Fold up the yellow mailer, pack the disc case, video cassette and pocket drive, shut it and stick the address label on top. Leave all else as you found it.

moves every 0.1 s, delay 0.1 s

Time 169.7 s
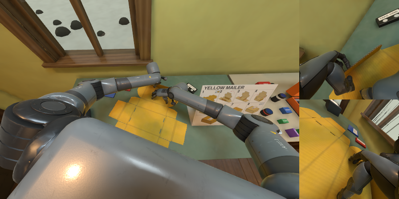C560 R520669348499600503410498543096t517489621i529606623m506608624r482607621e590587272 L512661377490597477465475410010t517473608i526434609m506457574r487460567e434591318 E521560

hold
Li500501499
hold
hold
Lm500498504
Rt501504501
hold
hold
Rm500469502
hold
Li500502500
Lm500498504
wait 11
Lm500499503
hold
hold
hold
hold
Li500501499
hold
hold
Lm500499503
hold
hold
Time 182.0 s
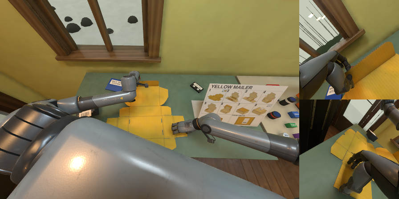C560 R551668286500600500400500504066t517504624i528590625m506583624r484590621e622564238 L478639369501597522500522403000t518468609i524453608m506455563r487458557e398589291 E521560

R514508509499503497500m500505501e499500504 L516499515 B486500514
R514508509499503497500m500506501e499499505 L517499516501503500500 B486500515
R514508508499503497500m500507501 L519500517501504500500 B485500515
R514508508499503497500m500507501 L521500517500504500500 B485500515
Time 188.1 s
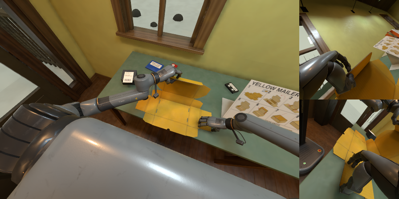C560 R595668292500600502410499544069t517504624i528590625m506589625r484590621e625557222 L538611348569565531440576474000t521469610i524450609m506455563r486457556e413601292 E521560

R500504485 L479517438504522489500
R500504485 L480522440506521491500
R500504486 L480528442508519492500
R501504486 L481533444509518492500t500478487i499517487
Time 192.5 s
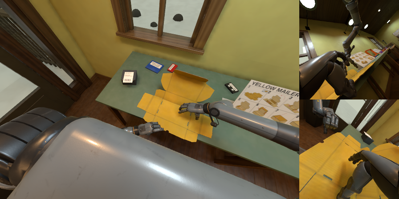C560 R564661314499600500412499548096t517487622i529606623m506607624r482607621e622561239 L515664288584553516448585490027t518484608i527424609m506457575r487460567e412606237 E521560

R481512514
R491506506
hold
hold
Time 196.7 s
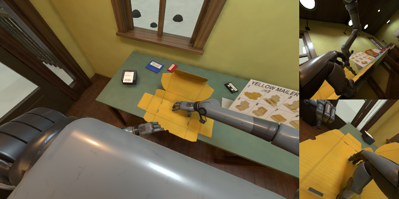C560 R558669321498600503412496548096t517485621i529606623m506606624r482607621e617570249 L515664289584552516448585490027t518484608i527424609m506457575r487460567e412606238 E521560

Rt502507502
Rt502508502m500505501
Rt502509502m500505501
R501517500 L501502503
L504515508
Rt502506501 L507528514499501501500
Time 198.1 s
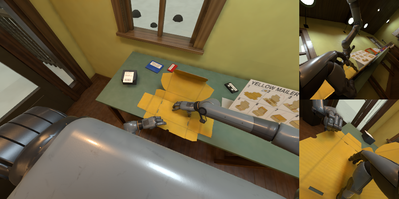C560 R558669321498600503412497548096t517486621i529606623m506608625r482607621e617570249 L520666299583554516447584490028t518485608i527424609m506457575r487460567e416611247 E521560

L508482513496487512500
L512482517494481517500t499498499
Rt500506501 L514484522491477520500t499497499
L513486526489475520500
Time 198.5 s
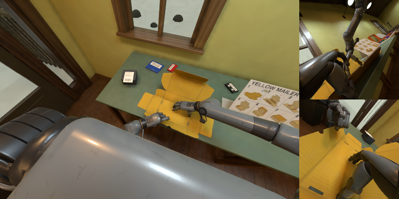C560 R558669321498600503412497548096t518486621i529606623m506608625r482607621e618570249 L523660304564571528435570471028t518485608i527424609m506457575r487460567e416608237 E521560

Rm500503500 L513490529487475519500
Rt499505501 L514494530485476518500e537513500
L513499530484477517500t499496498e534517519
Rm500501501 L512503529484477515500e531519533
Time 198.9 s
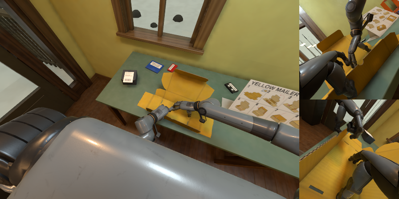C560 R558669322499600503413497549096t518487621i529606623m506609624r482607621e617570249 L527657315530591529436541435028t518485608i527424609m506457575r487460567e429611231 E521560

Rt498505501 L510507526484479512500t498497498e529517539
L509510523485482510500e527513538
Rm500501501 L508511519489488507500e521509531
L507511515494493504500e513505523
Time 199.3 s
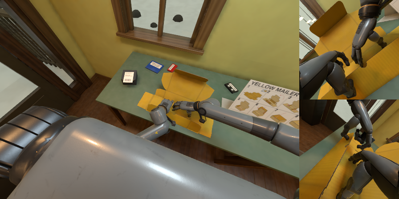C560 R558669322498600503413497549096t518487621i529606623m506608624r482607621e617570249 L530660324507599513455515412025t516482607i527424609m506457575r487460567e441618245 E521560

Rm500500502 L505509511497497502500e505503517
Rt498506501 L504507508t501500500e499502513
Le498501508
Rt497506501 Lt501501501
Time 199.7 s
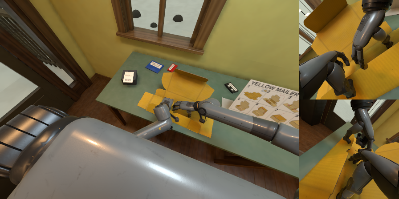C560 R558669322498600503413497549096t518487621i529606623m506608624r482607621e617570249 L531662327505599510458511410025t516482607i527424609m506457575r487460567e444619253 E521560

hold
Rm500499501 Lt502501501
L501505504
hold
hold
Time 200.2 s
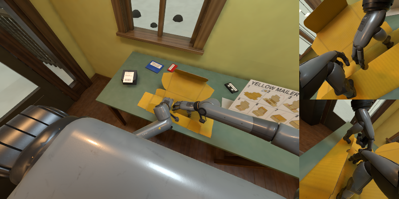C560 R558669322498600503413497549096t517487621i529606623m506608624r482607621e618570249 L531662327505599510458511410026t517483607i527424609m506457575r487460567e444619254 E521560

hold
Rm500498502
Rt497506501 Lt502501501
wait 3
L499506501
Rm500497502 L482509492t501500501e477497495
L462512482500501500500e458492484
L450513479500502500500e450485474
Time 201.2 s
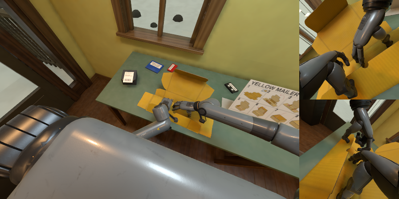C560 R557669322498600503413497549096t517487621i529606623m506608624r482607621e617570249 L527663325504599510458511410027t519484608i527424609m506457575r487460567e439619252 E521560

Rt496506501 L443517480499502501500t499499500e449480473
L442518498r500501502e452479485
Rm500496502 L451508519e463483502
L481497533t499500499
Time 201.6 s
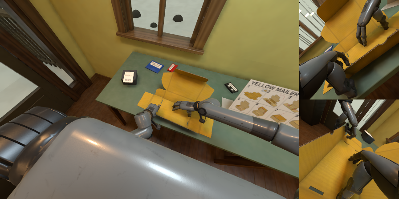C560 R558669322498600503413497550096t517487621i529606623m506608624r482607621e618570249 L504667319505599510456511411027t518484608i527424609m506456575r487460566e418611244 E521560

L513488537
L533486531
L542490520
L543494506
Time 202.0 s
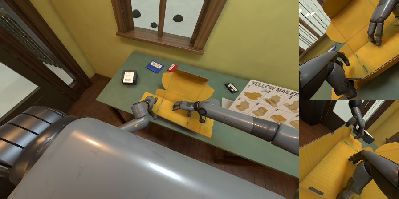C560 R558669321498600503413497550096t517486621i529606623m506607624r482607621e618570249 L505663332505599510456511411027t516484608i527424609m506456575r487460567e420613254 E521560

L541499494
L533505485t502499500e521506499
L524508482499500499500
Rm500496502 L500507502495501495500t502500500
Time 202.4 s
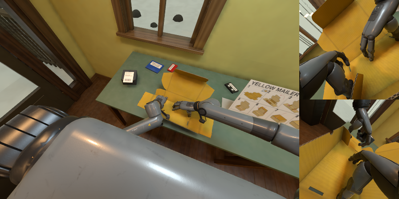C560 R558669321498600503413497550096t517486621i529606623m506607624r482607621e617570249 L521662329504599510456511411027t516483607i527424609m506456575r487460567e432618258 E521560

L477504526491503490500t502500500
L465502541488504485500
L464502544486504481500t500501500e456481534
L471503539486504479500t499500500
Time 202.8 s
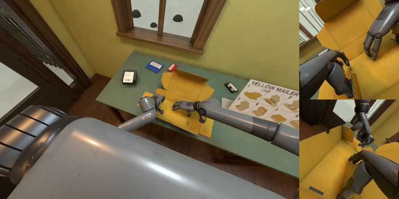C560 R558669322498600503413497550096t517486621i529606623m506608624r482607621e617570249 L515663336518598498454506411026t519483607i527424609m506456575r487460567e424615262 E521560

L477505533485504479500
L483505529486504481500t499500500
L486506528488503484500
Rm500495502 L487507527489502486500e493480534
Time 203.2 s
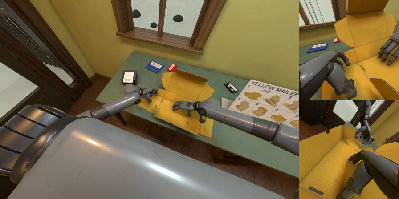C560 R558669322498600503413497550096t517486621i529606623m506608624r482607621e618570249 L505664349546585476450502413027t518483607i527424609m506456575r487460567e409604280 E521560

L491507529490502487500e508495524
L508509536494502491500e528508523
L525511538497501496500e541511527
L534509518
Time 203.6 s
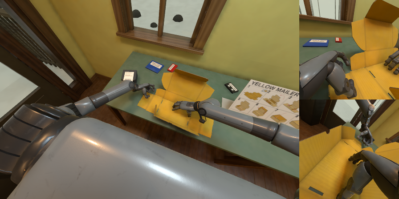C560 R558669322498600503413497550096t517486621i529606623m506607624r482607621e618570249 L504666362560572464448501415027t517483607i527424609m506456575r487460567e413601292 E521560

L533506495
L520503490
hold
hold
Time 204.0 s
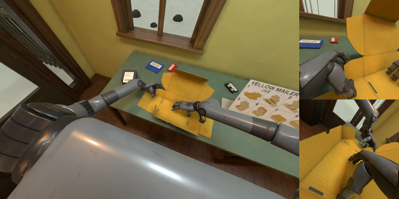C560 R558669322498600503413497550096t517486621i529606623m506607624r482607621e617570249 L515668364560571464448501415027t517483607i527424609m506457575r487460567e422604296 E521560

hold
hold
L495497482m500499501
L490491462
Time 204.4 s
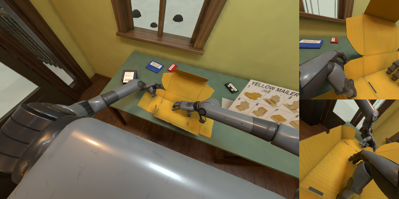C560 R558669321498600503413497550096t517486621i529606623m506607624r482607621e617570249 L515668364561571464448501415027t517483607i527424609m506457574r487460567e422604296 E521560

L498491455
L511493458
L523497466499500500500i500501500
L531500476
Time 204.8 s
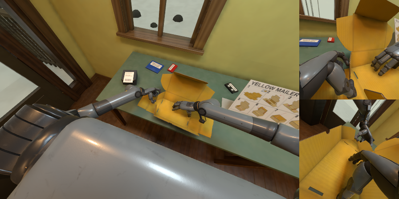C560 R558669322498600503413497550096t517486621i529606623m506607624r482607621e618570249 L515664346560571464448501415027t517483607i527423609m506456575r487460567e412605284 E521560

R502518497 L535505488i500501500
L532508498
L503506504500502501500
L471502507502504503500
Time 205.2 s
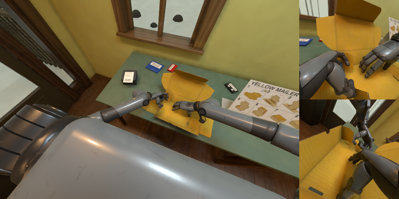C560 R558669322498600503413497550096t517486621i529606623m506607624r482607621e617570249 L528665338561571463448500415027t517483607i527424609m506456575r487460567e421611280 E521560

Rt497506501 L454500510506510504500
L453498513510517504500
L462497514512522504500e476469528
L472497513514525504500
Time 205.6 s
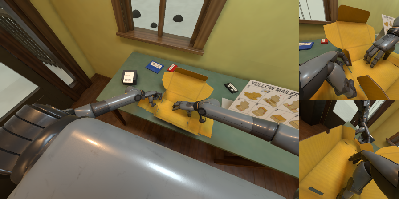C560 R558669322498600503413497550096t517486621i529606623m506607624r482607621e618570249 L512664341551577462436505424027t517483607i527424609m506456575r487460567e408600287 E521560

L479496513515527504500
L483496513515527504500
L484498512515527503500
L485499512515526503500
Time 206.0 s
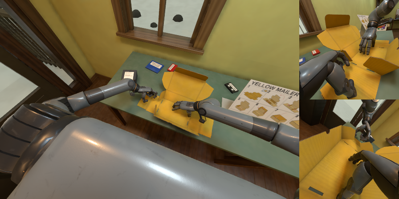C560 R558669322498600503413497550096t517486621i529606623m506607624r482607621e617570249 L500662346532588465411515456027t517483607i527424609m506456575r487460567e405593295 E521560

L486501511515526503500
L487503510514527503500
L488507508514527502500
L489512507514526500500
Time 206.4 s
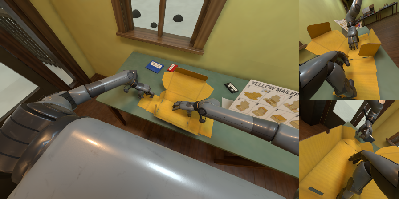C560 R558669322498600503413497550096t517486621i529606623m506607624r482607621e618570249 L492662350516596478401516499027t517483607i527424609m506456575r487460567e408591301 E521560

Rm500495503 L491519505513526498500
L493522503512524498500
L496515503507515499500
L499507503502505500500
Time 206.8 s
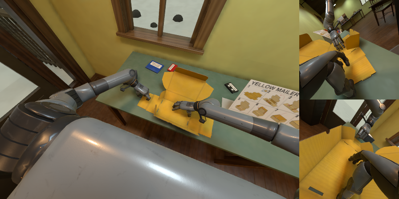C560 R558669322498600503413497550096t517486621i529606623m506607625r482607621e618570249 L488669351513599493409514540027t517483607i527424609m506456575r487460567e412592304 E521560

Rm500495502
hold
Rt498506501
hold
L501502503
L502503505
